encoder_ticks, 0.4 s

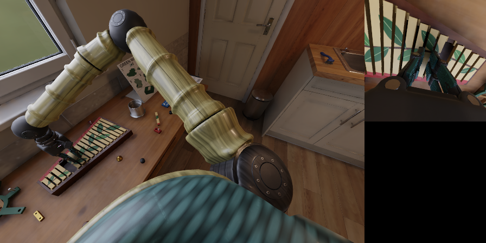R joints 111 10 56 98 -70 -60 -122, 690 111 798, -1 -1 -100, -30 95 -1, 16. Torso joints 549. Base. Head -46 49. Camera 104 -56 1394, 46 -47 -76, -72 -70 0
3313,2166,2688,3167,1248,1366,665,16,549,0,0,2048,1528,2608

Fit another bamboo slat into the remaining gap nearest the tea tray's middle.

3322,2174,2694,3174,1253,1358,674,31,549,0,0,2048,1528,2608
